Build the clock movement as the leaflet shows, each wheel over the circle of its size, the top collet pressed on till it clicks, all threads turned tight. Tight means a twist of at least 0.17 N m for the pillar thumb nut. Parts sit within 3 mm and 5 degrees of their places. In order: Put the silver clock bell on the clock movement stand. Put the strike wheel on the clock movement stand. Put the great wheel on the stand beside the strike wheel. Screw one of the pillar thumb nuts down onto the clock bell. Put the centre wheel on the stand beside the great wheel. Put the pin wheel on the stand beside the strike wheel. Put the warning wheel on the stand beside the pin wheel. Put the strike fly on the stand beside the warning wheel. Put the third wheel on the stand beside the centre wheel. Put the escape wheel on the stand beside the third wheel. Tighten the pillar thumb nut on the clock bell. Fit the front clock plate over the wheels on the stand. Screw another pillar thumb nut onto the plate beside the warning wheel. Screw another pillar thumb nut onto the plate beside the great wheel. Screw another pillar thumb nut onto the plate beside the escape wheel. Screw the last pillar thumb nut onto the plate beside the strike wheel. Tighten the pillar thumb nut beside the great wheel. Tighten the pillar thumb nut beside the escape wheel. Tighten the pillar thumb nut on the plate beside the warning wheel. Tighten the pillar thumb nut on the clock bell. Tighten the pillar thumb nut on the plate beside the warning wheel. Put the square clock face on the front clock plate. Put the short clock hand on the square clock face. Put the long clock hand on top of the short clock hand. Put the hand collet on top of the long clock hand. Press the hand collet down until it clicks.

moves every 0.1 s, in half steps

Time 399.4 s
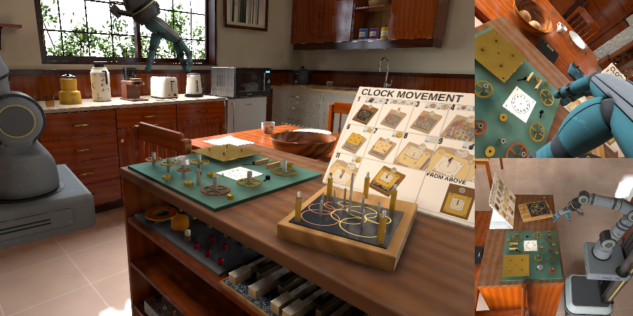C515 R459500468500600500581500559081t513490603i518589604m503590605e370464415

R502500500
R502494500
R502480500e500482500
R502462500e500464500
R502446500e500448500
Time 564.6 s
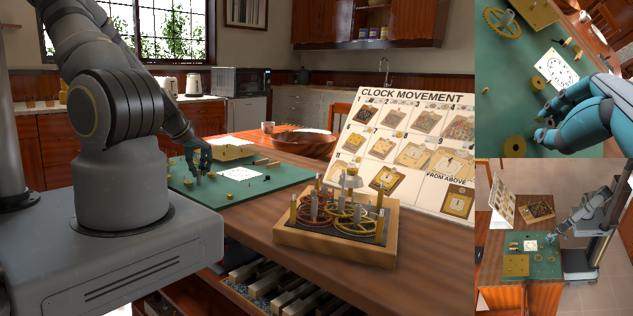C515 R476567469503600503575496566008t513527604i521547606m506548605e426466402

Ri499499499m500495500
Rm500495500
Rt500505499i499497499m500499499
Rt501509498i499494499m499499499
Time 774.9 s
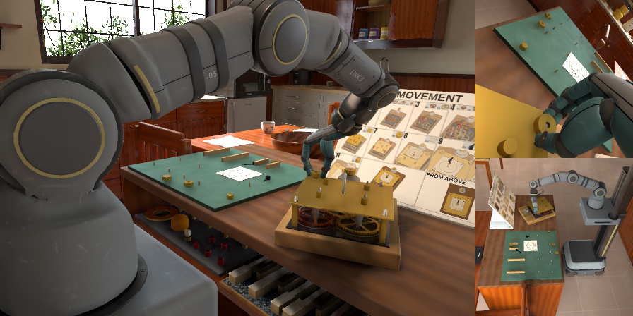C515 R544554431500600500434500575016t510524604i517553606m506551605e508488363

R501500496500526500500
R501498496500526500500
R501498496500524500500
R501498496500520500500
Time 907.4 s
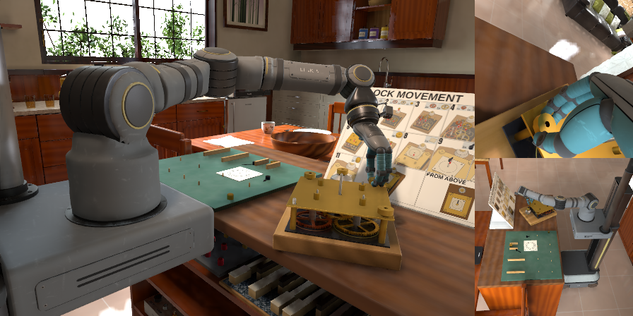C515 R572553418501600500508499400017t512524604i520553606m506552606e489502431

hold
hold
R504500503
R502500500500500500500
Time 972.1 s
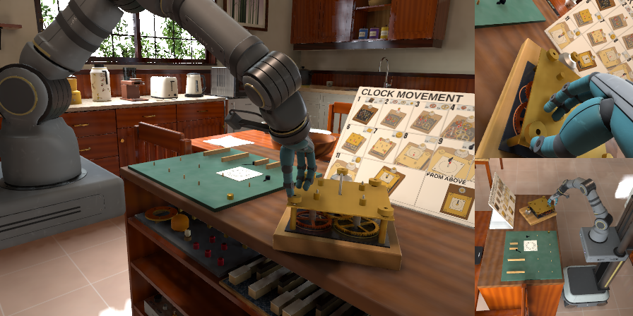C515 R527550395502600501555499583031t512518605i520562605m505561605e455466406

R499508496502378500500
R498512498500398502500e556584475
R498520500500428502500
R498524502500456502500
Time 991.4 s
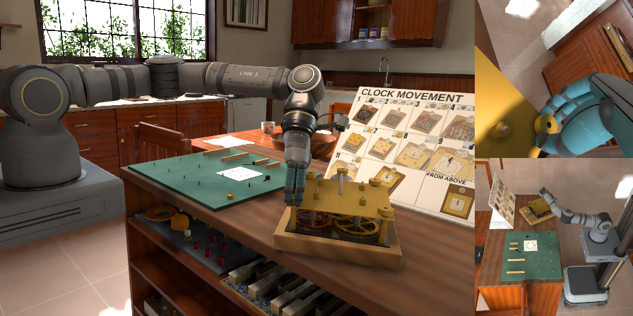C515 R526554394495600501469499405016t510524604i521552606m505552606e461505448

hold
hold
hold
R502500500500500500500
hold
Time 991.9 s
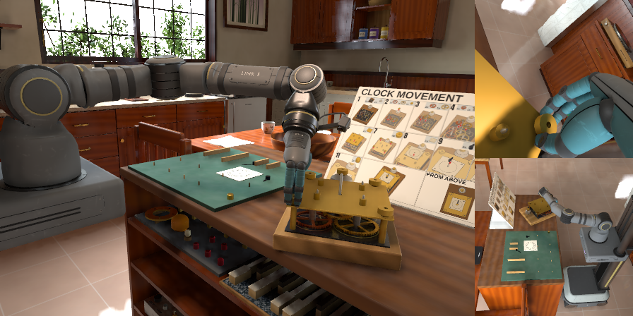C515 R526554394495600501467500406016t510524604i520552606m506552606e462505447

hold
R502500502
R502500500500500500500
hold
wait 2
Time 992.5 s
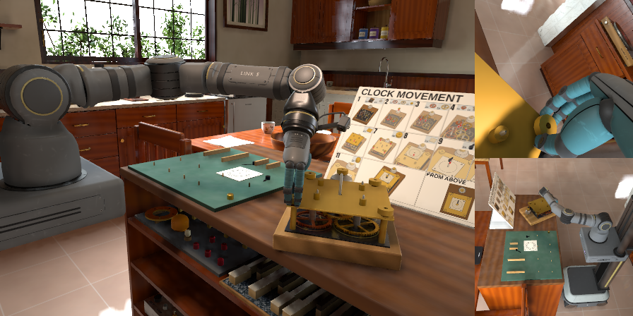C515 R526554393497600501466500406016t510523604i520551605m505551606e461505448

hold
R503500505499498504500t503508498i499496499m500495498
R505498509499494504500t500501500i500501500m500499500
R505490509499490504500t500499500m500501500
R505480509499482504500t500498500i500501500m500501500
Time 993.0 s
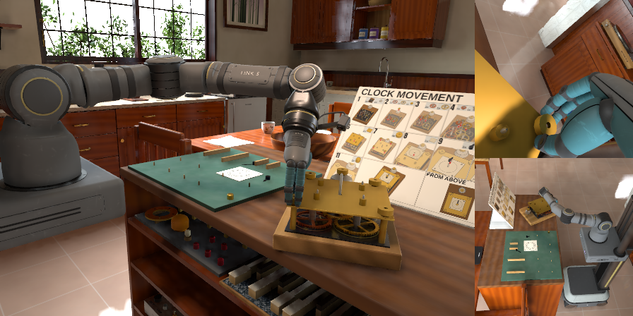C515 R527554394496600501468499405020t510522604i521554606m506554607e461505448

R503478506500460502500t500497500i500501500m500501499
R501478504500432502500t500496500i500501500m500500499
R501486504500398502500t501494500i499507499m500507498
R499492504500372502500t502497500m500507498e426434554
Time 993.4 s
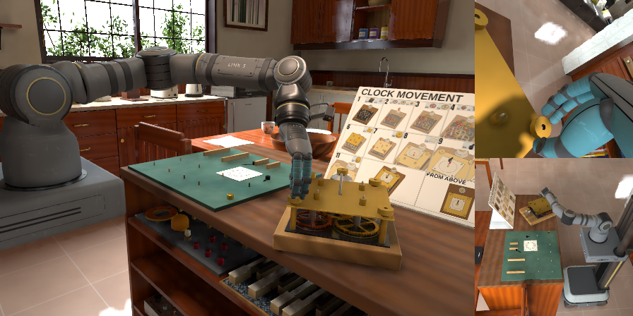C515 R527551395495600500505500400029t510517604i520558606m506558606e456501453

R498498502498356502500t503499500i500505499m500506499
R496498497498352500500m500501500
R497502495498354500500
R497506495498358500500
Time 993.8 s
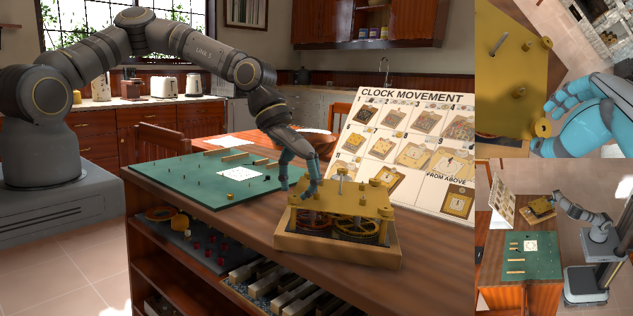C515 R527551394496600498575502434032t512517604i520561605m506562605e446481454

R498504498497360504500
R502492502497358506500
R506480503495354503500e495434318
R508478501498350500500
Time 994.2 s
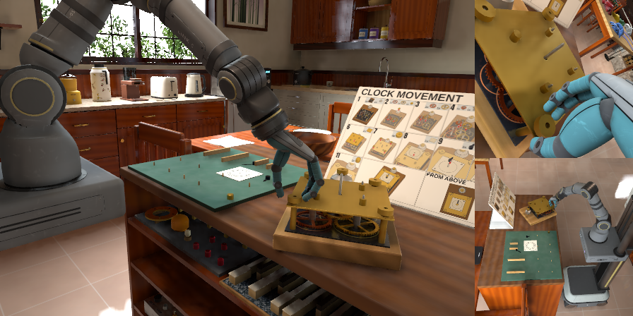C515 R526552395494600493600506505032t512517604i520561605m506561605e444458422

R508484501501348496500
R506490499503346496500
R502496498503346496500
R498498498502348498500
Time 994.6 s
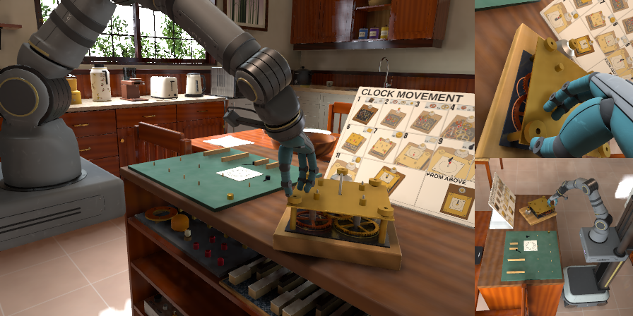C515 R527550395503600491564505577032t512517604i520561605m506561605e450461408

R497504495502360500500
R497510495502376502500
R497518495502408502500
R498524498502440502500
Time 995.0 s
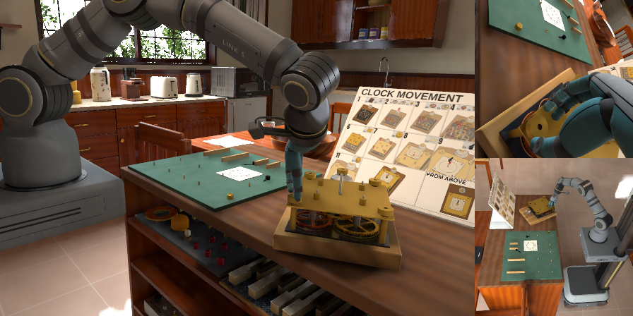C515 R527551394507600495509505600032t512517604i520561605m506561605e460472401

R498522500500470500500
hold
hold
hold
hold
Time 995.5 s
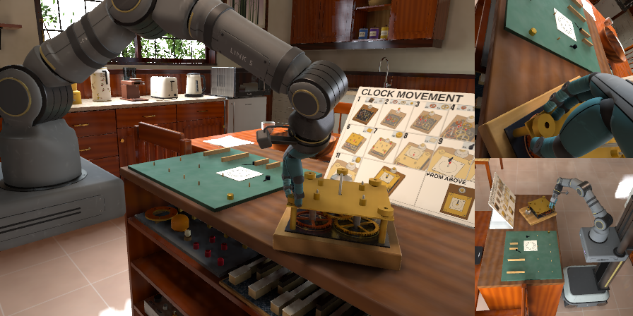C515 R527554394508600496496504600032t512517604i520561605m506561605e462475400

Rt500504500i500497500m500496500
Rt500505500i500496500m500495500
R502500500500502500500m500495500
R502500500500506500500t500499500i500496500m500495500
R502500502500524500500i500496500m500495500
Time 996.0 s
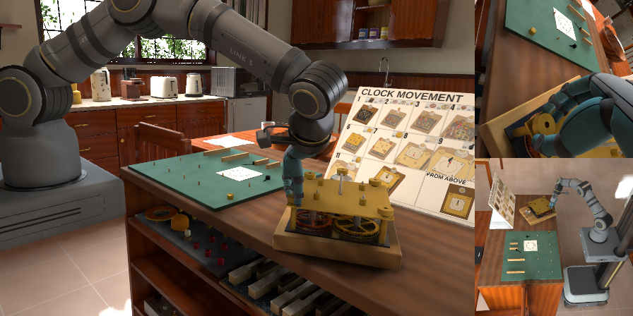C515 R527554394507600496496504600024t513520604i520557605m506556605e462475400

R502500502500548500500m500494500e481470518
R502500502500574500500i499496500m500494500
R500500500500596500500i500496500m500494499
R500500500500608500500m500494499
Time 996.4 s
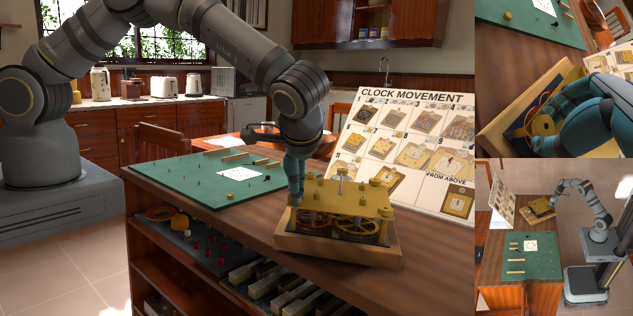C515 R527554395506600494529504596020t512518604i520552605m506550606e458470403

R500500500500612500500i500497500m500499499
R500500500500614500500i500497500
R500500500500614500500t501505499i499500500m499497498
R500500500500614500500t502512498i499499499m499493497
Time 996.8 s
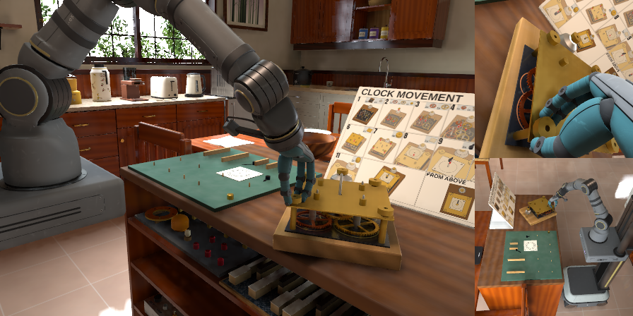C515 R527554395501600492579504561020t512518604i520549605m506550606e450461408

R500500498500612500500t502514497i499498499m499491497
R500500498500602500500
R500500500498586500500t501513497i499496499m499489496
R500500500498558500500t501514497i499494498
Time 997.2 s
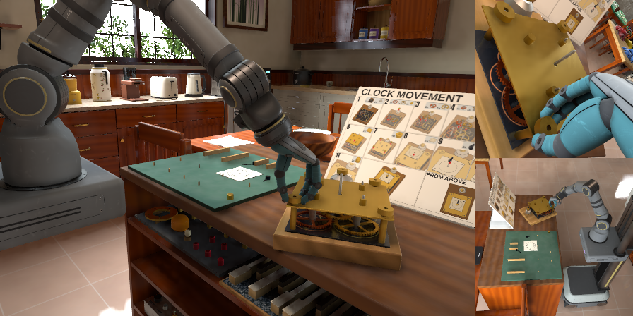C515 R527554394497600493599504514017t513521604i520550605m505551606e446458416

hold
Rm500489495
Rm500487494
hold
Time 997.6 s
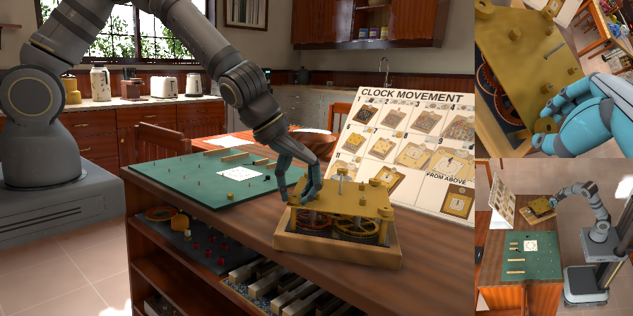C515 R527554394496600493600504494017t513521604i520550605m505551606e445459420

R500500502
hold
Rt500514496
R500500502500502502500t501522492i498491496m499483491
R500500502500508502500t502529488i498487495m499480489
R500500502500516502500t502530488
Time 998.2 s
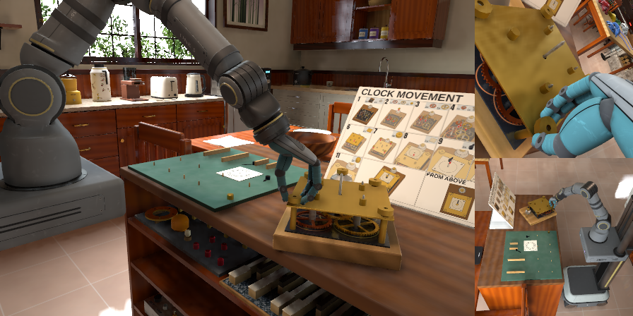C515 R527554394496600493600504492016t513522604i519549604m507551606e445459421

R500500502500524502500
R500500502500528500500
R500500502500532500500
R500500502500532500500
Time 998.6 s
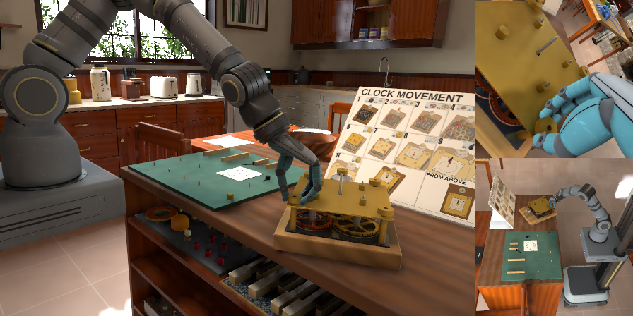C515 R527554394495600494597504478015t512522604i520549604m506551606e446461427

R500500502500532502500
R500500502500532502500
R500500502500532502500e505546569
R500500502500534502500
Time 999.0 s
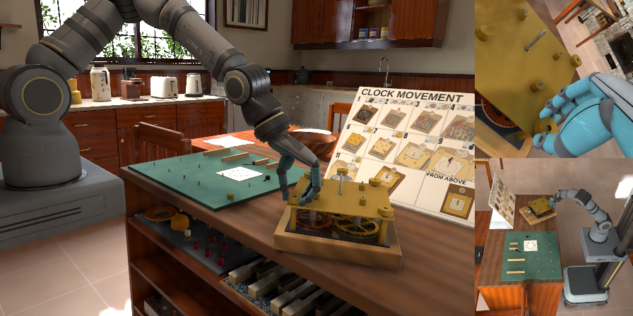C515 R527554394494600496592504460015t512522604i520548604m506551606e446466437

R500500502500532502500
R499500504498532502500
R499500504498532502500
R497500504500534502500
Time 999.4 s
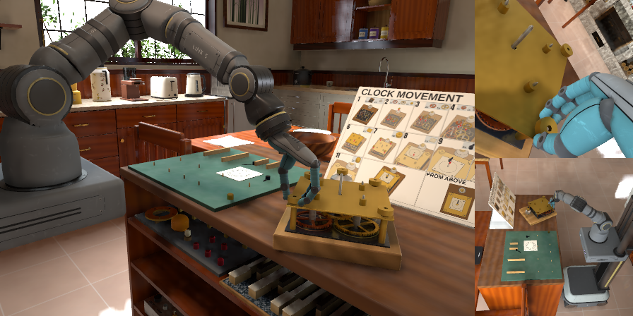C515 R527554394493600497583504444015t511522604i520548604m506551606e447474446

R497500504500534502500i498489495m498479488
R497500504500532502500
R499500504500532502500
R499500504500532502500
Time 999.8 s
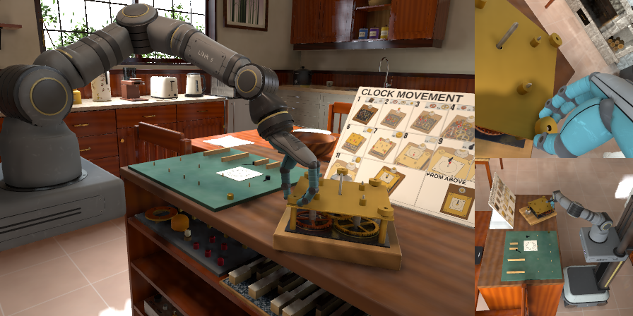C515 R527554394493600498571504430015t511522604i521548604m506551606e448481452

R499500504500534502500
R499500506500534502500
R499500506500532502500
R499500506500532502500
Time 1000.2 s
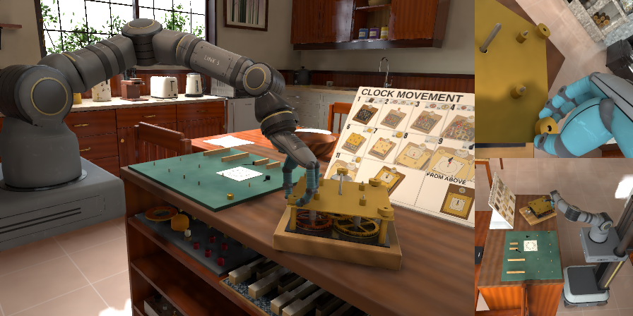C515 R527554394493600499557503418015t510522604i521548604m506551606e449488455

R499500506500532502500
R499500506502534502500
R499500506502534502500t506529488i497490496
R497500506501534504500
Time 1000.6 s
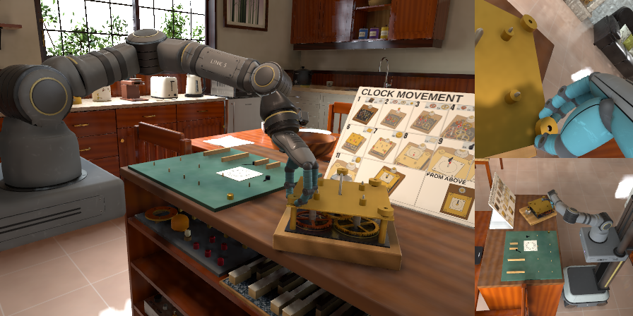C515 R527554394493600501541504409015t510522604i521548604m507552606e451492456

R499500506499532504500
R499500506499532504500t506529488m497477487
R499500508500532502500
R499500508502534502500e517528492
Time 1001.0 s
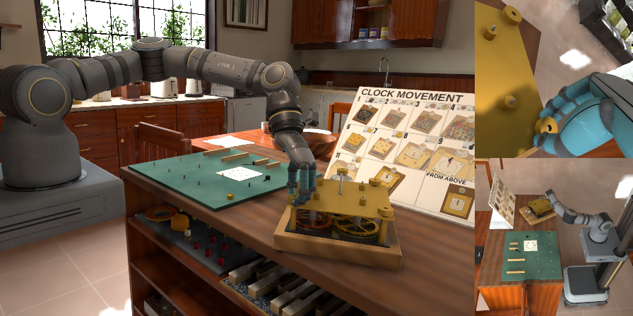C515 R527554393493600502524504403015t512523604i520549605m506552606e453496455

R499500508502534502500
R499500508502534502500
R501500508500532502500
R501500508500532502500
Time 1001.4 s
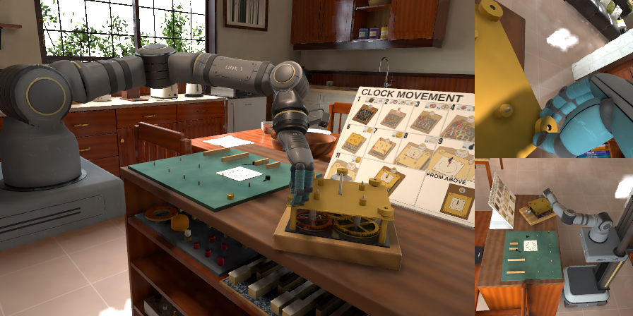C515 R527554393494600504507504400015t512523604i520549605m506552606e456500453

R501500508502532502500
R501500508502532502500
R501500508502528502500
R501500508502520502500
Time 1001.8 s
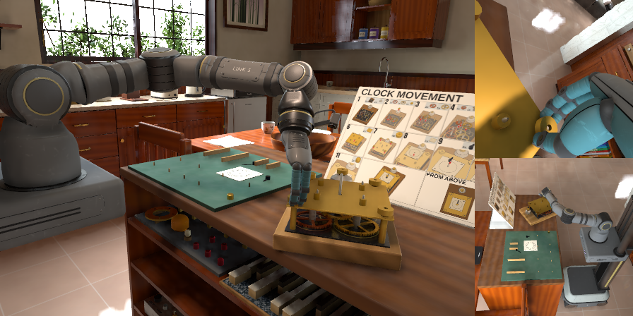C515 R527554393494600505487504401015t512523604i520549605m506552606e459502450

R501500508502512502500
hold
hold
hold
